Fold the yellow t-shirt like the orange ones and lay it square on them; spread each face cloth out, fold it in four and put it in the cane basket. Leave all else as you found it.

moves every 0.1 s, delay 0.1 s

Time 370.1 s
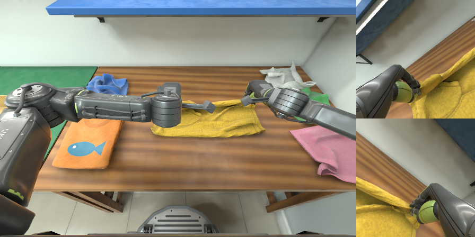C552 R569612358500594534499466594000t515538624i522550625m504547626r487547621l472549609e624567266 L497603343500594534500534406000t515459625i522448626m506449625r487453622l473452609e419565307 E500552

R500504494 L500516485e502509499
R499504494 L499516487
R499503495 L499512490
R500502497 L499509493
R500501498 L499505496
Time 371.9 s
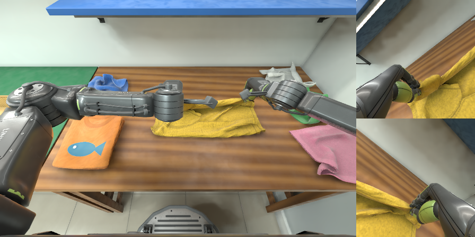C552 R569611362500596527499473596000t515538624i522550625m504547626r487547621l472549609e622567270 L498601347500595531500531405000t515459625i522448626m506449625r487453622l473452609e421564307 E500552

R497499512497500500500 L500487526498500500500
R498500512497500500500 L500491526
R498500511498500500500 L500493526
R498500511498500500500 L500497526
R498501511498500499500 L500500526500500500500
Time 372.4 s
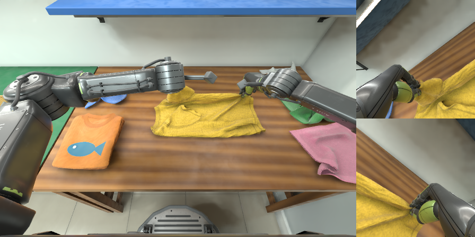C552 R568611368500598521499479598000t515538624i522550625m504547626r487547621l472549609e619567275 L498595361500596528500528404000t515459625i522448626m506449625r487453622l473452609e422560308 E500552

R498502510498500499500 L500503524
R498503508 L500505522e508500502
R499503507499500500500 L499505517e507499502
R499502505 L499503512
R499500502 L499502506
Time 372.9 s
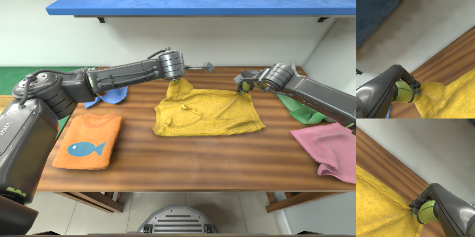C552 R567614373500598518499482598000t515538624i522550625m504547626r487547621l472549609e615567280 L499598374499596527500527404000t515459625i522448626m506449625r487453622l473452609e426560309 E500552

hold
hold
hold
hold
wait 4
R499498498 L500497495
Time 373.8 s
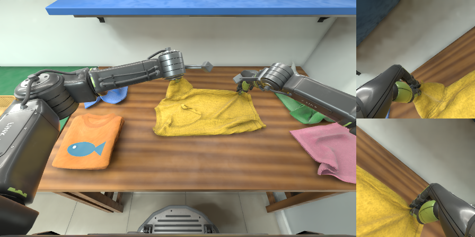C552 R567614374500598518499482598000t515538624i522550625m504547626r487547621l472549609e615567280 L499598375500596528500528404000t515459625i522448626m506449625r487453622l473452609e427561309 E500552

R499496497501501500500 L500494490
R499495496503501500500 L499493484501499499500
R499495495503500500500 L498493479
R499496494503500500500 L498495478
R500496494504500500500 L499497479501500500500
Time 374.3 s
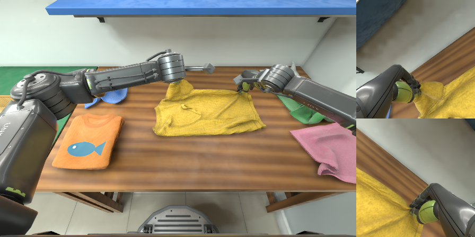C552 R567612373500598521500479598000t515538624i522550626m504547626r487547621l472549609e616568278 L499596368500596529501529404000t515459625i522448626m506449625r487453622l473452609e424561308 E500552

R499497494504500500500 L499500479
R499498494503500500500 L499502479502500500500e497500499
R499499493503500500500 L499505479502500500500
R500499493503500500500 L498507479503500500500
R499499492503500500500 L498510479
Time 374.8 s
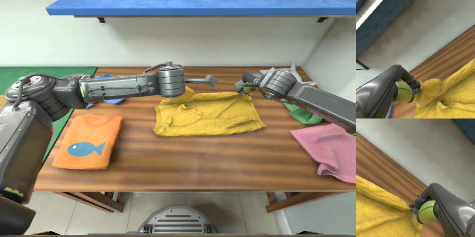C552 R567612370500596527500473596000t515538624i522550626m504547626r487547621l472549609e618568276 L499597358500595532501532405000t515459625i522448626m506449625r487453622l473452609e422562308 E500552

R500499492503500500500 L499511480502500500500
R500499492503500500500 L499512482
R500500493 L499513484
R499501493502500500500 L499514485
R499503493502500500500 L499515486e500506499
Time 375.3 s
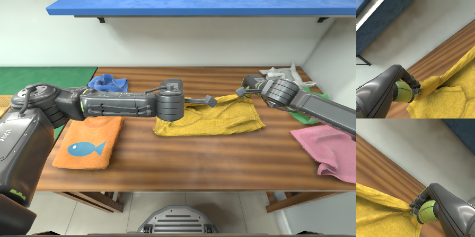C552 R568612367500595531500469595000t515538624i522550626m504547626r487547621l472549609e620569272 L498603349500594535501535406000t515459625i522448626m506449625r487453622l473452609e421567307 E500552

R499503493 L499515488
R500502494501500500500 L499513490
R500502495 L499510492
L499507495
R499500498 L499503497
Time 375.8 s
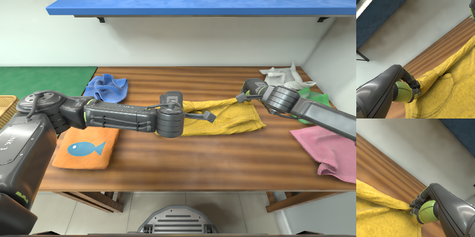C552 R568614364500594534500466594000t515538624i522550626m504547626r487547621l472549609e622570270 L498611343500594534501534406000t515459625i522448626m506449625r487453622l473452609e421571306 E500552

hold
hold
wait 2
Rt505537481i496478489m501490494r500502500l500501500 Lt505462478i497523488m499510494r500498500l499498500
Rt502519492i499496498m500503498r500509501l498508501 Lt503481491i498508496m498499498r499489501l498492501
Rt500494499i499515501m500517500r499518501l499518501 Lt501507499i499487501m498488500r499479500l498481501
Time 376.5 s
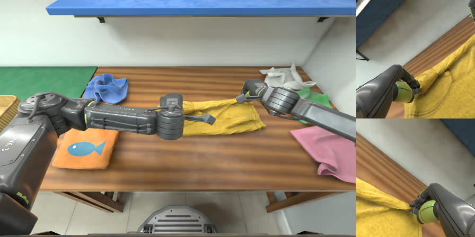C552 R568614364500594534500466594000t515538624i522550626m503547625r487548621l472550609e622570269 L498612343500594534501534406000t515459624i522447626m506449625r487452622l472451609e421572306 E500552

Rt500483501i499517500m501522502r500525501l500520500 Lt501520500i499482500m499484500r499478500l500480500
Rt500478501i499520498m501517499r501517500 Lt501524501i500481499m500484500r501486499
Rt500486501i499513499m500512499r501509499l501508499 Lt500517500i500489498m500488500r501493499l501492499
Rt500496500i500506500m500505499l501506499 Lt500505500i500497499l501494499
hold
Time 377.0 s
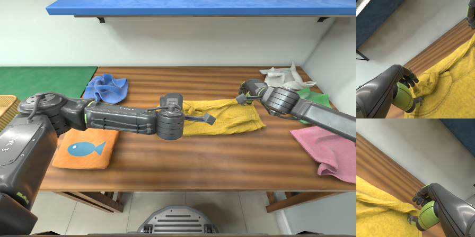C552 R568614364500594534500466594037t515520624i521573625m504572625r487572622l472572609e622570269 L498612343500594534501534406037t515480624i521427625m504429625r487428621l472428609e421572306 E500552

hold
L499500498
hold
R499499498 L499500498
L499499498
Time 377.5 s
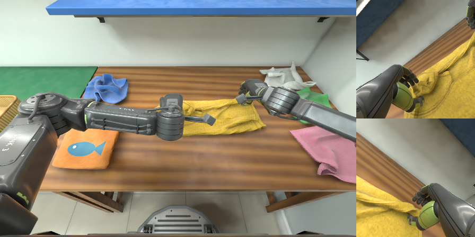C552 R568614364500594534500466594036t515521624i521573626m504573625r487573622l472575609e622570269 L498612342500594534501534406037t516479624i521428625m504427625r487427621l472425609e421572306 E500552

R500499498 L500499497
R499499498
R499499498 L499500498
L499500498
R499499498
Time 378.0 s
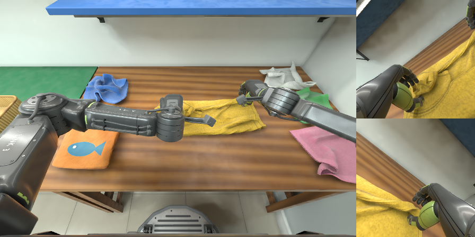C552 R568615363500594534500466594036t515521624i521573626m504573625r487573622l472575609e622570269 L498612341500594534501534406037t516479624i521428625m504427625r487427621l472425609e421572306 E500552

L499499498
hold
hold
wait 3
R499499499497500500500 L500499498497500500500
R499498499493500500500 L500499495493500500500
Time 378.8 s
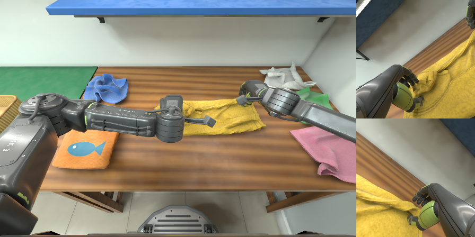C552 R568615363500594534500466594036t515521624i521573626m504573625r487573622l472575609e622570269 L498613341500594534501534406037t516479624i521428625m504427625r487427621l472425609e421572306 E500552

R500497497490500499500 L501499491489501500500
R500497494487500499500 L501499487486501500500
R499498490487499500500 L501499483486500500500
R499498487488499500500 L502499480487500500500e504497502
R500498482489500500500 L502499476489500500500
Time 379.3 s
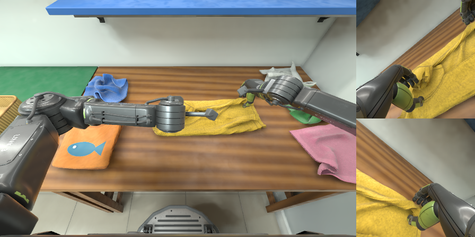C552 R568615360500599515500485599036t515521624i521573626m504573625r487573622l472575609e621567272 L499613335500599514501514401037t516479624i521428625m504427625r487427621l472425609e422572306 E500552

R500498478490500500500 L501498474491500500500
R500496479494500499500 L498495475494500500500
R499493483497500499500 L494489479e497494501
R498490486499500500500 L487483483e490480502
R499486489 L482478486e485468502
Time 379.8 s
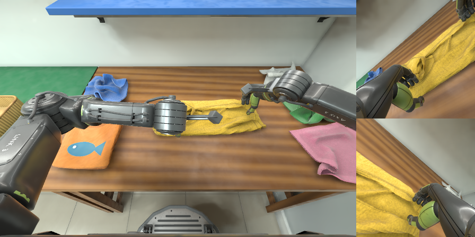C552 R568613349500600501499499600036t515521624i521573626m504573625r487573622l472575609e623564270 L499611322500600501500501400036t516479624i521428625m504427625r487427621l472425609e423571306 E500552

R499485491 L481480490499501500500e481468499
R500486492 L480484495499502500500
R500488493 L478487497500505500500
R500488493 L476488497500509500500
R500487494 L474489497500512500500
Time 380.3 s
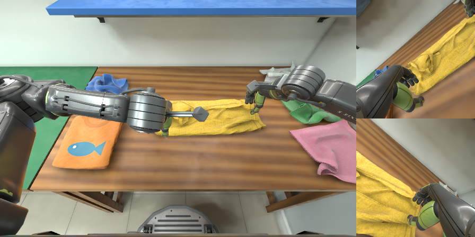C552 R568607345500600501499499600036t515521624i521573626m504573625r487573622l472575609e625561267 L489602318500600500496500400036t516479624i521428625m504427625r487427621l472425609e411559304 E500552

R500487495 L473490498500513500500
R500488496 L474492498500513500500
R500490497 L475495498500513500500
R500492498 L480497499500511500500
R500494499 L486498499500508500500
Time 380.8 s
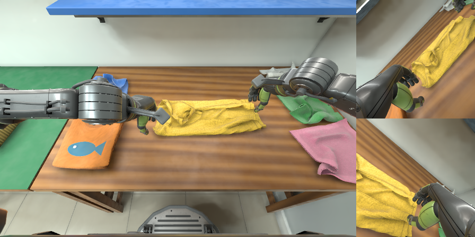C552 R569601343500600500499500600036t515521624i521573626m504573625r487573622l472575609e626559266 L475597317500600500473500404036t516479624i521428625m504427625r487427621l472425609e391556291 E500552

R500496499 L493498499
hold
hold
hold
hold
B500500499
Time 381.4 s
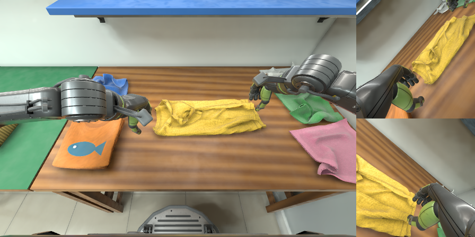C552 R569599343500600500499500600036t515521624i521573626m504573625r487573622l472575609e626559266 L472597317500600500466500406036t515479624i521428625m504427625r487427621l472425609e386556286 E500552

B501501492
B501504478
B502507461
B503509448
B504511439
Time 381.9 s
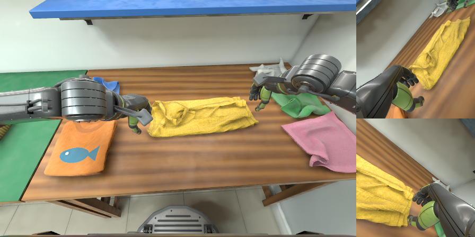C552 R569600343500600500499500600036t515521624i521573626m504573625r487573622l472575609e625559269 L472597317500600500466500406036t515479624i521428625m504427625r487427621l472425609e385556284 E500552

B505512433
B505512430
B505511432
B504510439
B503509449
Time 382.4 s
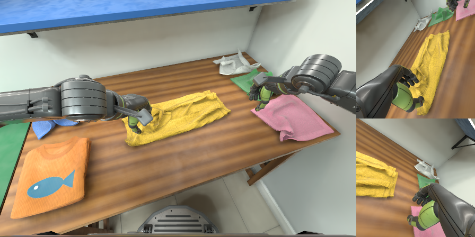C552 R569599343500600500499500600036t515521624i521573626m504573625r487573622l472575609e625559269 L472597317500600500466500406036t515479624i521428625m504427625r487427621l472425609e386556284 E500552

B502507462
B502504477
hold
hold
hold
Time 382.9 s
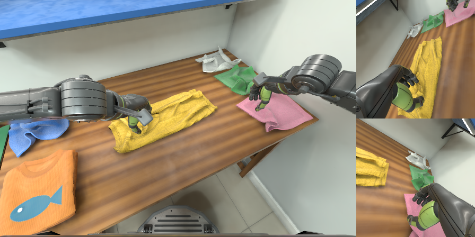C552 R569600343500600500499500600036t515521624i521573626m504573625r487573622l472575609e626559266 L472597317500600500466500406036t515479624i521428625m504427625r487427621l472425609e387556287 E500552

hold
hold
hold
R497498498 L495499501500504500500t500495500i500505500m500504500r500505500l500506500
R495497497 L490500503500508499500
R491496496500501501500 L485500506499512499500i500505500m500504500l500506500
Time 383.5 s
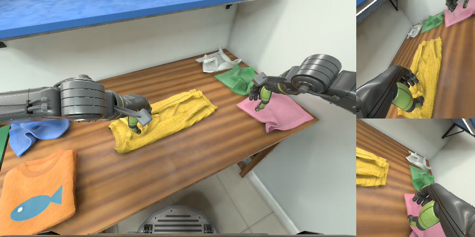C552 R568599342500600500499500600036t515521624i521573626m504573625r487573622l472575609e626559266 L471597318500600500464500407035t516478624i521429625m504428625r487428621l472426609e385556285 E500552

R488496495500502501500 L482501508499515498500t499496500i500503500m500504500r500503500
R486496495500502501500 L482502510499516498500t500492498i500505499m500502500
R485496495500503501500 L484503510499515499500t500498500i500501500m500502500
R485497496500504501500 L487503510500514499500t501490497i500506498m500503499
R484497496500504502500 L488504510500514499500t500503501i500499500m500499500
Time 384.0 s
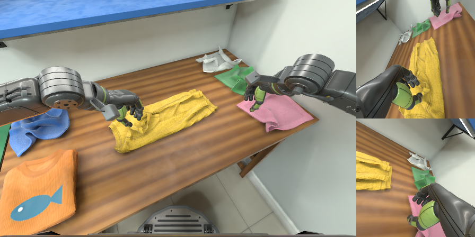C552 R562598341498600500503500600036t515521624i521573626m504573625r487573622l472575609e624559270 L463598322502600498441499419020t515469623i521436625m504433625r487434621l472432609e377557274 E500552

R483497496500504502500 L489505510500513499500t500492498i500505499m500502499
R483497496500505502500 L491506510500512499500t499504501i500497501m500499500
R482498495500505502500 L492507510500511500500t500494499i500502500m500502500
R482498495500506502500 L494509509500511500500t500506502i500496501m500500501
R481499496500506502500 L495511509499510500500
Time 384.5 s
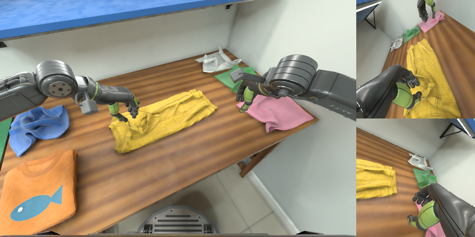C552 R553597339495600501512500599036t515521624i521573626m504573625r487573622l472575609e620561277 L457602328503600497424500435016t515467623i521437625m504435624r487434621l472432609e375558271 E500552

R480499496501507502500 L496513509499509501500
R481499496501508502500 L499517509500508502500
R483499496500507502500 L501520508499506502500
R487499498500506502500 L502518506499504501500
R491499498501505502500 L502513503500502501500
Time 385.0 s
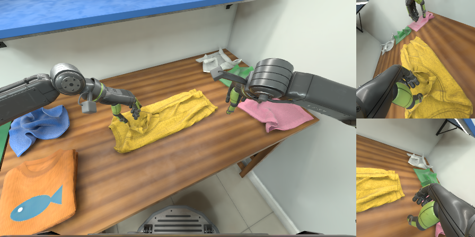C552 R543597337491600502525500597036t515521624i521573626m504573625r487573622l472575609e612562286 L456610333501600494414498448021t515471625i521435625m504435625r487434621l472432609e378562275 E500552

R496499498 L502506501500501501500
Le501498502
L500499499
hold
hold
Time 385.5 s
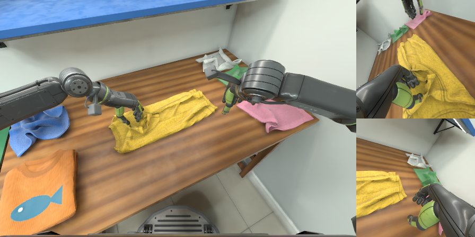C552 R540597337490599504529500596036t515521624i521573626m504573625r487573622l472575609e610563288 L457615335500600494413497450021t515471625i521435625m504435625r487434621l472432609e379563276 E500552

hold
hold
R501500499
L501499499
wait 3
L505498498
L511498496
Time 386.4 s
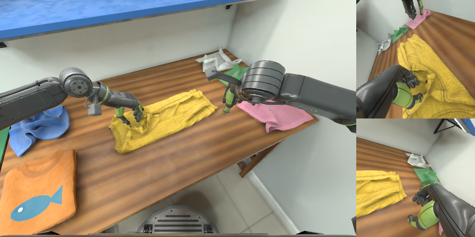C552 R540597337490599503529500596036t515521624i521573626m504573625r487573622l472575609e610563288 L457615334500600494413497450021t515471625i521435625m504435625r487434621l472432609e379563276 E500552

L518499495
L523500493
L524499492
L524499492
L526499493
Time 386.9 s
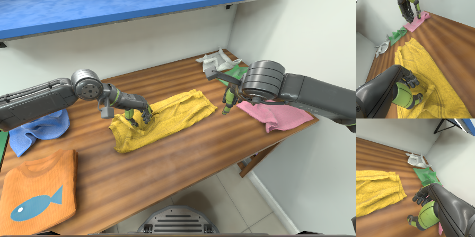C552 R540597337490599503529500596036t515521624i521573626m504573625r487573622l472575609e610563288 L466615332500600493413496450021t515471625i521435625m504435625r487434621l472432609e383564281 E500552

L528499493e514500516
L528499492e515500516
L527500492e515501515
L521499492
L514495492
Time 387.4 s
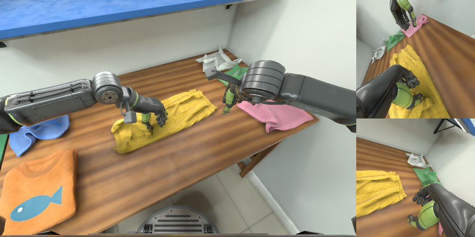C552 R540597337490599503529500596036t515521624i521573626m504573625r487573622l472575609e610563288 L482615328500600493413496450021t515471625i521435625m504435625r487434621l472432609e391564290 E500552

L507485493
L504475494
L501477495
L499484497
L495490499
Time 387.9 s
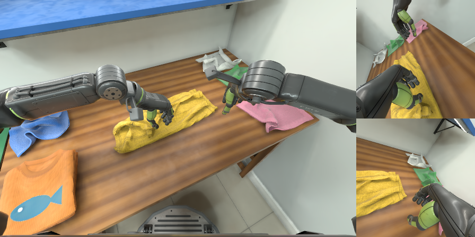C552 R540597337490599504529500596036t515521624i521573626m504573625r487573622l472575609e610563288 L485607325500600494413497450021t515471625i521435625m504435625r487434621l472432609e392561291 E500552

L492493500
L488495500500501499500
L484496500
L480496501
L478496502500501499500
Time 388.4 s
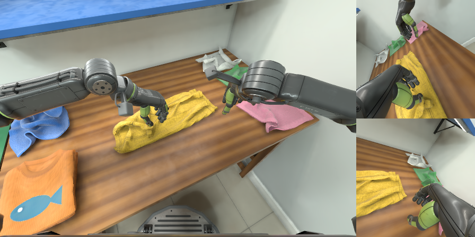C552 R540597337490599503529500596036t515521624i521573626m504573625r487573622l472575609e610563288 L480603325500600494413497451021t515471625i521435625m504435625r487434621l472432609e388560288 E500552

L474497503
L470497503499501499500
L467497504499502499500
L465498505500502499500
L465499506500501499500
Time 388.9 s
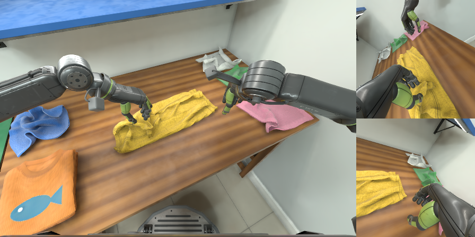C552 R540597337490599503529500596036t515521624i521573626m504573625r487573622l472575609e610563288 L465602327502600493412499453021t515471625i521435625m504435625r487434621l472432609e380560278 E500552

L469499506499501499500
L476499504499501499500e494496490
L483499503
L491498501
hold
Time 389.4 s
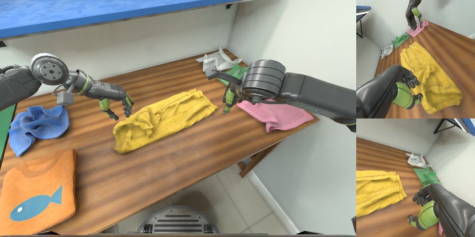C552 R540597337490599503529500596036t515521624i521573626m504573625r487573622l472575609e610563288 L450601330504600492411500454021t515471625i521435625m504435625r487434621l472432609e375558270 E500552

hold
hold
hold
L506498497500498500500t500506500i500495500m500494500r500495500l500495500
L513498495501495500500i500494500r500494500l500494500
L521497492501492500500t500505500
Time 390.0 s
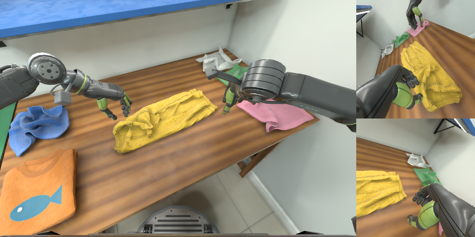C552 R540597337490599504529500596036t515521624i521573626m504573625r487573622l472575609e610563288 L450601330504600492412500453024t515472625i521434625m504434625r487433621l472431609e375558270 E500552

L525497490501490501500
L526498489502490501500
L526499490502491501500
L525500490502492502500
L523503490502492502500
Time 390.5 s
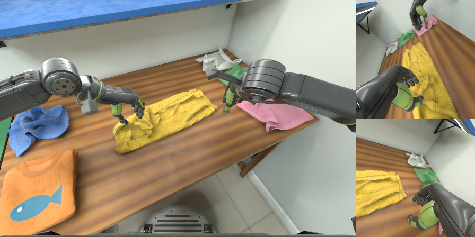C552 R540597337490599504529500596036t515521624i521573626m504573625r487573622l472575609e610563288 L463601326504600495420500439033t515477625i521429625m504429625r487428621l472426609e377558274 E500552

L520507491501493503500
L518511492501494503500
L513510494501496503500
L508508496500498502500
L504504498500499501500
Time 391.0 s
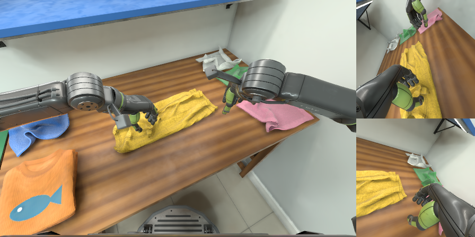C552 R540597337490599503529500596036t515521624i521573626m504573625r487573622l472575609e610563288 L473605322499600498428498431033t515477625i521429625m504429625r487428621l472426609e383560282 E500552

hold
hold
hold
L500502498500499500500
L500506498500497500500
L501509497500496501500e500503501
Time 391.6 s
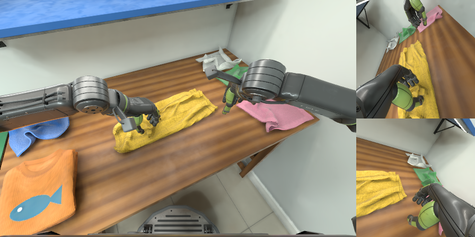C552 R540597337490599504529500596036t515521624i521573626m504573625r487573622l472575609e610563288 L474607321498600498429497429033t515477625i521429625m504429625r487428621l472426609e384561283 E500552

L501511496500496501500e501504501
L501512496500496500500e501506500
L501511496500497500500e500505500
L501507497500497500500
L501504498
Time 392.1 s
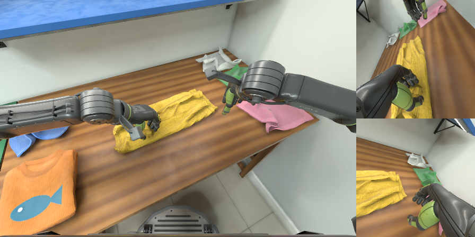C552 R540597337490599503529500596036t515521624i521573626m504573625r487573622l472575609e610563288 L474614320497600497435496424033t515477625i521429625m504429625r487428621l472426609e385564284 E500552

L500502499
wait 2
L500499499
hold
Lt500493500i500504500m500505500r500504500l500505500
Li500505500l500506500
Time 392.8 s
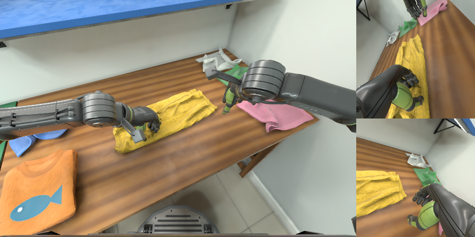C552 R540597337490599504529500596036t515521624i521573626m504573625r487573622l472575609e610563288 L474615319497600497436496424033t515477625i521429625m504429625r487428621l472426609e385564284 E500552

Lm500505500r500504500
Lt500495500i500505500m500505500r500504500l500505500
Lt500496500i500505500m500505500r500504500l500505500
Lt500495500i500505500m500505500r500504500l500505500
Lt500495500i500505500m500505500r500504500l500505500
